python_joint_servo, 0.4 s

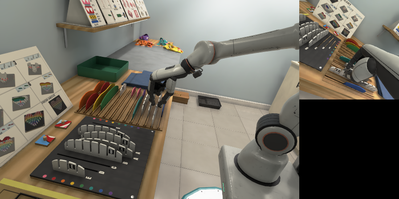R joints 17 -20 133 15 32 -41, 513 -70 918, 9 0 -100, 100 -1 9, 0, tips 21 52 176, 23 81 178, 9 62 105, -14 57 93, -31 56 85. Torso joints 354. Base. Camera 407 641 1302, 17 -87 -46, -96 -25 12
arm.servo_j([0.294, -0.347, 2.320, 0.265, 0.565, -0.721])
arm.gripper.move(0.000)
arm.move_thumb(0.021, 0.052, 0.176)
arm.move_index(0.023, 0.081, 0.178)
arm.move_middle(0.009, 0.062, 0.105)
arm.move_ring(-0.014, 0.057, 0.093)
arm.move_little(-0.031, 0.056, 0.085)
torso.move(0.354)
base.move(0.000, 0.000, 0.000)

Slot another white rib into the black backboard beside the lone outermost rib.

arm.servo_j([0.298, -0.330, 2.333, 0.293, 0.544, -0.742])
arm.move_ring(-0.014, 0.056, 0.093)
arm.move_little(-0.030, 0.056, 0.085)
